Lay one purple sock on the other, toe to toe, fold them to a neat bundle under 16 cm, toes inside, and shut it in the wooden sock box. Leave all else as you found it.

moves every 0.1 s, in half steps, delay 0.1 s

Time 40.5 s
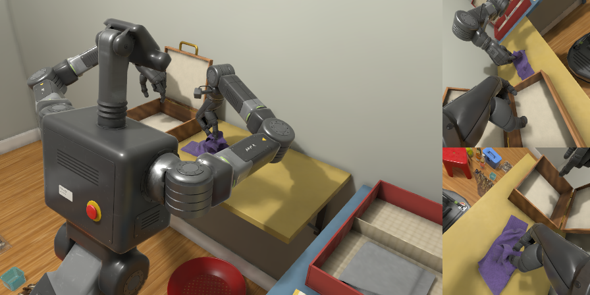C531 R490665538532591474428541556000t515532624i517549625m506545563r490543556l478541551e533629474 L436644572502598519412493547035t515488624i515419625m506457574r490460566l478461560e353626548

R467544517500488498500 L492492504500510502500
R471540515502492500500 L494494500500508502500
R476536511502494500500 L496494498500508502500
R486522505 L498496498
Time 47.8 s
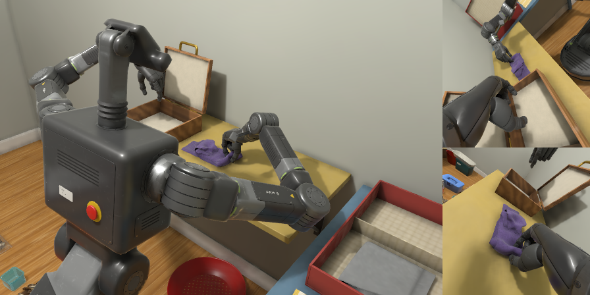C531 R506679529492599510437487577005t514533624i515563625m506544574r490541566l479539559e551656437 L435643573502598519416492554035t515488624i515419625m506457574r490460566l478461560e354626549

Rt501505500
Rt501507499
Rt501508499
hold
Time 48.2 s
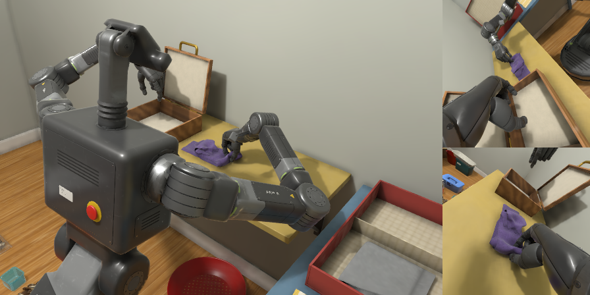C531 R507679529492599510437487577002t514537625i515564626m506544574r490541566l479539559e551656437 L435643573502598519416492554035t515488624i515419625m506457574r490460566l478461560e354626549

Rt501507500
Rt501507499
Rt501506498i501494499
R500506498t502514494i502485496m500500498r500500498l500500498
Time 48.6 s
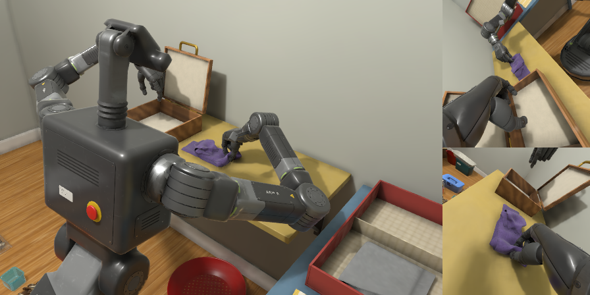C531 R507679529492599510437487577000t514541626i515564626m506544574r490541566l479539559e551656437 L435643573502598519416492554035t515488624i515419625m506457574r490460566l478461560e354626549

Rt503521490i504478492m500500497r500500497
Rt503523490i504477491m500500497l501500497
Rm500500497r500500497
Rt503522491m500500497r500500497l501501498
Ri504479492m500500497l500500498
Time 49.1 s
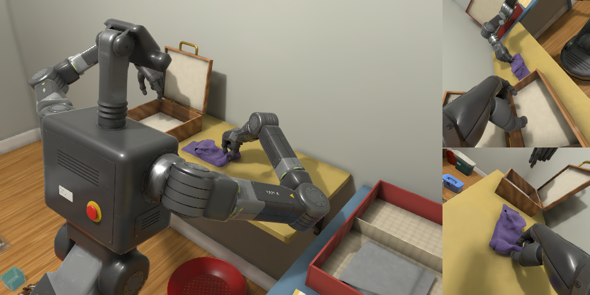C531 R506679529492599510437487577000t515542624i515561625m506544570r490541562l479539556e551656437 L435643573502598519416492554035t515488624i515419625m506457574r490460566l478461560e354626549

R500498496494498496500m500500497r500500497l500500498
R498482498490496492500m500500497l500500498
R494462502485494487500m500500497r500501497l500501498
R490442506479492483500m500500497l500501498
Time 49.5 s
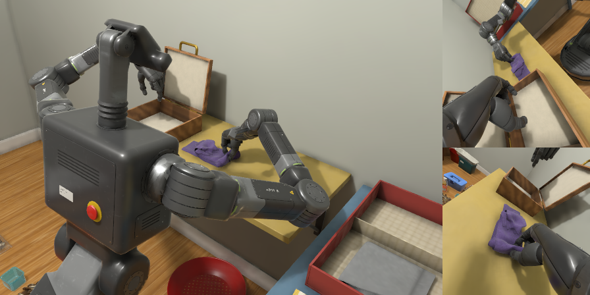C531 R506677529496600506435493576000t516543624i517561626m506544566r490540559l479540553e551655439 L435643573502598518416492554035t515488624i515419625m506457574r490460566l478461560e354626549

R486432509475488479500m500500497l500501498
R479432515475484477500m500501498r499501499
R473438519477482477500l500501499
R465444521479482477500r500501499
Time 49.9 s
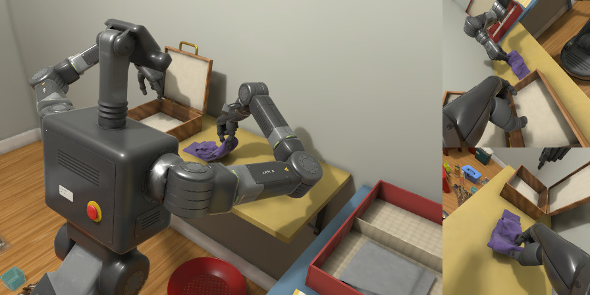C531 R504665531510599490429514569000t516543624i517561625m506545563r490542557l478541551e548643453 L435642573502598519416492554035t515488624i515419625m506457574r490460566l478461560e354625549

R459456522479480475500r500501499
R455470524479480475500
R449486526481482475500
R445502526483482475500e427456565
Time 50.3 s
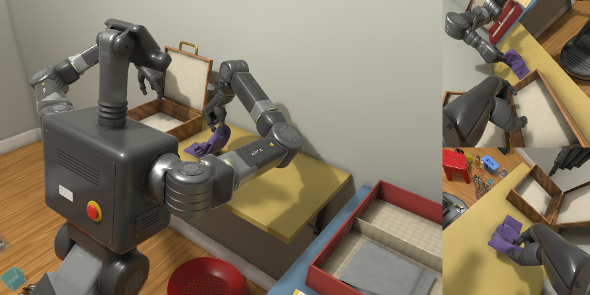C531 R496657536528593478425536556000t516543624i517561625m506545563r490543556l478542551e538630469 L435643573502598519416492554035t515488624i515419625m506457574r490460566l478461560e354625549

R445514524485482477500e427456557
R451520522487484479500e432460545
R457524520491486482500e436468537
R465530517493488486500e447476528
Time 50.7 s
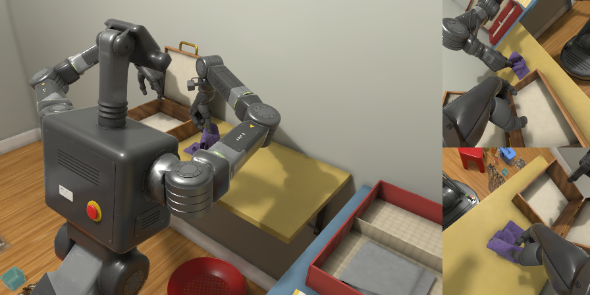C531 R486660541545585473426553543000t516543624i517561625m506545563r490543556l478542551e524622480 L435642573502598519416492554035t515488624i515419625m506457574r490460566l478461560e354626549

R471532513494490490500e453482522
R476532511496492492500e459492518
R478530511498492494500e463502516
R480532509498492494500
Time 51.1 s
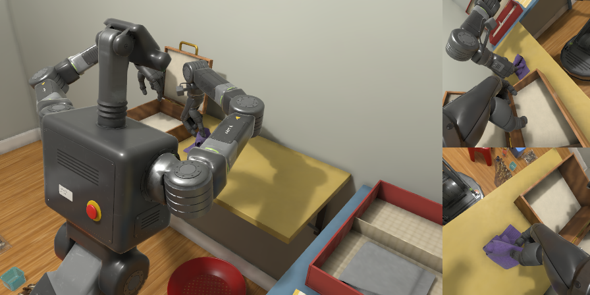C531 R481666544553580473428560535000t516543624i517561625m506545563r490543556l478542551e514618485 L435642573502598519416492554035t515488624i515419625m506457574r490460566l478461560e354625549

R486522507498494496500
R494510502
hold
hold
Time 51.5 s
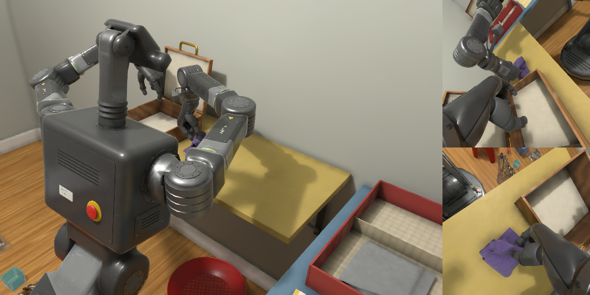C531 R478670546556578473428562532000t516543624i517561625m506545563r490543556l478542551e509619487 L435643573502598518416492554035t515488624i515419625m506457574r490460566l478461560e354626549

hold
R498496498t501521491
R496494500502500502500t501512495i501486495m500499502r500499502l500499501
R494494500t499495499i499499499m500500506r500499504l501499503
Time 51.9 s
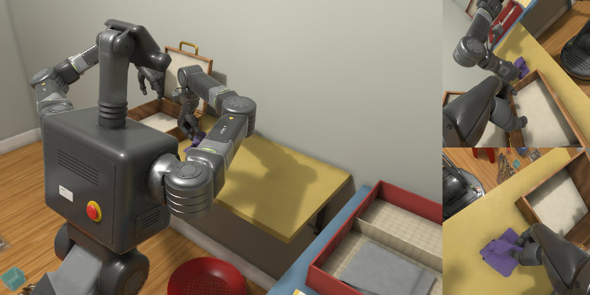C531 R478670546556579474428562532000t516543624i517561625m506545563r490543556l478542551e509619487 L435643573502598519416492554035t515488624i515419625m506457574r490460566l478461560e354626549

R496494500502500504500t499483500i498507500m500498509r500498508l501497506
R496492500504500504500t499482500i499510500m500499505l501498507
R494488500504500506500t500484500i499509500m500500502
R490478502506500508500t500494500i500504500m500500502r500500502
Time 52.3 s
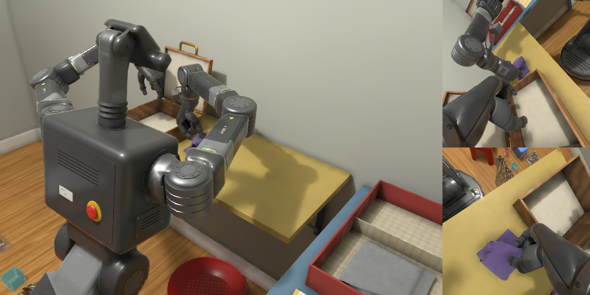C531 R477669547554581475427559534014t515527625i515568625m507543571r490540564l479539558e509619487 L435643573502598518416492554035t515488624i515419625m506457574r490460566l478461560e354626549

R488468501508500510500t500499500i499500500r500500502l500500501
R496454498509504512500t500502500i500499500m500500502e516474491
R506444490509508514500m500500502e529462485
R523434481507514514500e543460474 L502498494
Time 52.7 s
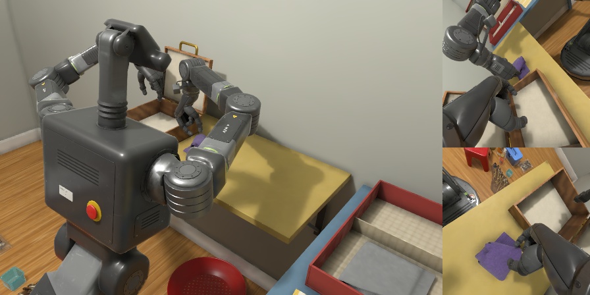C531 R475663547547586479423552538018t515524624i515570625m507543573r490540566l479539559e512617486 L435642573502598518416492554035t515488624i515419625m506457574r490460566l478461560e354626549

R537434470505520512500e553476470 L508498492
R550438454506524510500 L521498485500500502500
R555450436508528510500 L537500476500500504500
R559460420507532512500 L554500464500500506500e537492516
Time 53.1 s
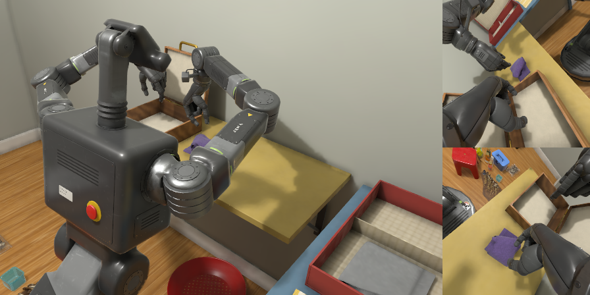C531 R482651540537590477425544550017t515524624i515570625m507543574r490540566l479539559e523611479 L437643571501598518416491554035t515488624i515419625m506457574r490460566l478461560e355626549

R560472410509534512500 L566500455500500508500
R560480404510534510500 L572502451500498508500
R560486402510534510500 L576504449498498510500
R560486404510534510500 L576508449498500510500
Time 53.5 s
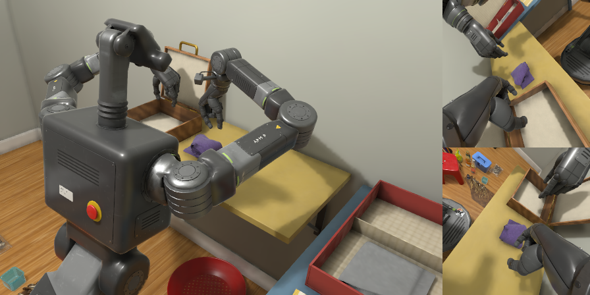C531 R494646523524594477436534569017t515524624i515570625m507543574r490540566l479539559e543611462 L450644563496598518416487553035t515488624i515419625m506457574r490460566l478461560e365624553

R560488404510532510500e565508385 L578510449498500508500
R560490408510530508500 L578516447500502506500
R558490410510528506500 L576520447500502508500
R556492414510526506500 L576526449500502508500e578498505
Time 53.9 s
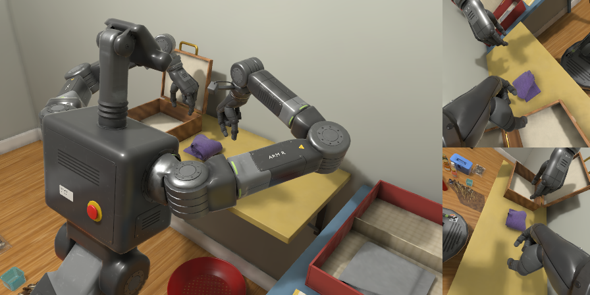C531 R506644505513597480451524584017t515524624i515570625m507543574r490540566l479539559e557613439 L466647553490598516418483554035t515488624i515419625m506457574r490460566l478461560e380624556

R556492416510526506500 L576530449498502508500e578498501
R553494422510524506500 L574534451500502506500
R553494424510522504500 L574538451500504506500
R551496426508520504500 L572540451500504504500
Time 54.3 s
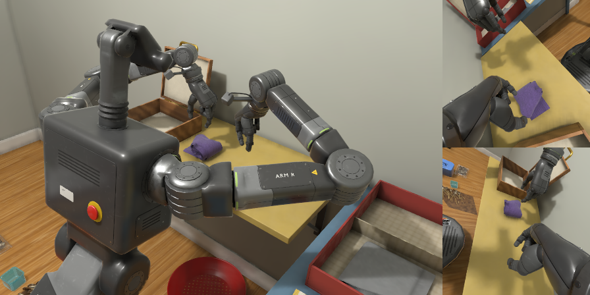C531 R517643489506599486466515593017t515524624i515570625m507543574r490540566l479539559e562616415 L481653544484598516420478555035t515488624i515419625m506457574r490460566l478461560e396624557

R547496432508518502500 L568536455498504504500
R538496444508516502500 L556530462500504504500
R528496457506512502500 L539522472500502504500
R513498477 L521512485
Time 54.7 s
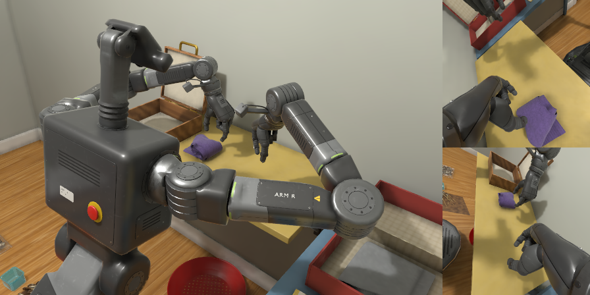C531 R526643477502600491477509597017t515524624i515570625m507543574r490540566l479539559e561620393 L494660535481597515422475558035t515488624i515419625m506457574r490460566l478461560e411626555

R502498492500502500500
hold
L496498500
hold
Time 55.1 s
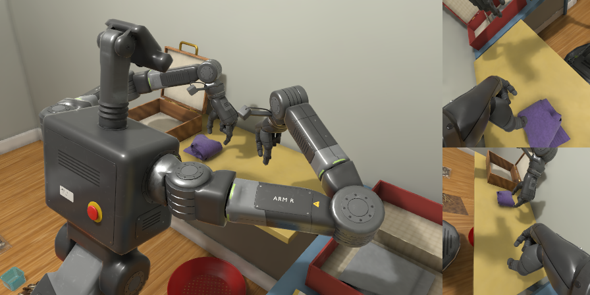C531 R527643475502600492479508597017t515524624i515570625m507543574r490540566l479539559e560620389 L496662534480597515422475558035t515488624i515419625m506457574r490460566l478461560e414627554

hold
hold
L496498502
R496496502
hold
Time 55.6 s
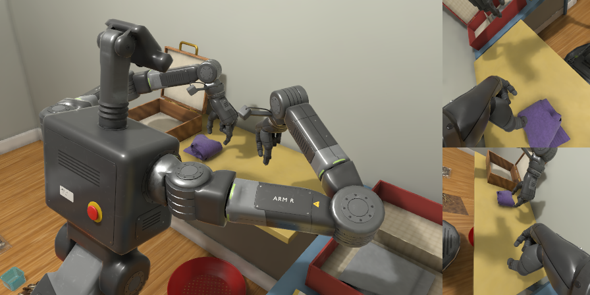C531 R527643475502600492479508597017t515524624i515570625m507543574r490540566l479539559e560620389 L496662534480597515422475558035t515488624i515419625m506457574r490460566l478461560e414627554

hold
hold
L494508502
L488528507
L481546513498500500500
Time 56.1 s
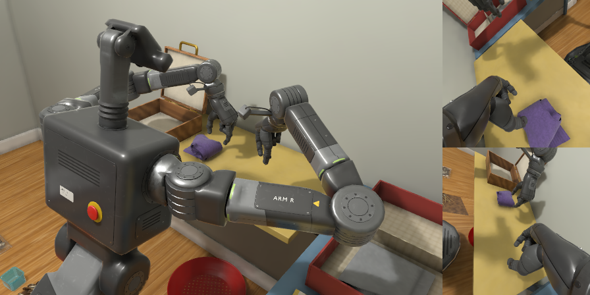C531 R527642475502600492479508597017t515524624i515570625m507543574r490540566l479539559e560620389 L495662534480597515422475558035t515488624i515419625m506457574r490460566l478461560e414627554

L479554515
L479554515
L481552513
L486538509
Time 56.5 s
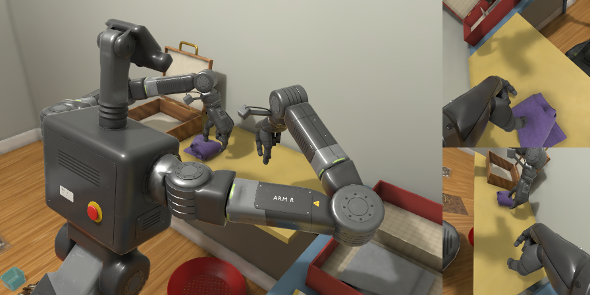C531 R527643475502600492479509597017t515524624i515570625m507543574r490540566l479539559e560620389 L492672537480597514422476558035t515488624i515419625m506457574r490460566l478461560e409634554

L490522504
L494508502
hold
hold
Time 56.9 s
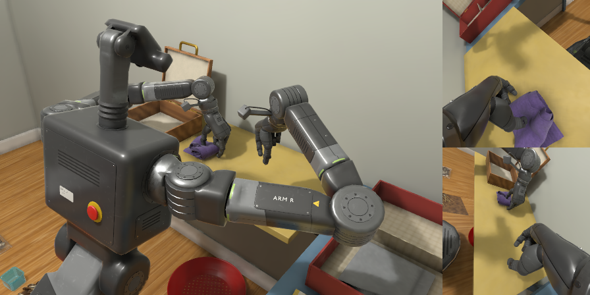C531 R527642475502600492479508597017t515524624i515570625m507543574r490540566l479539559e560620389 L490678538480597515422476558035t515488624i515419625m506457574r490460566l478461560e407636555

hold
Lt500499500
L498502500
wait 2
L496502500t500497500i499503500
L494502502t500495500i500505500
Li500505500
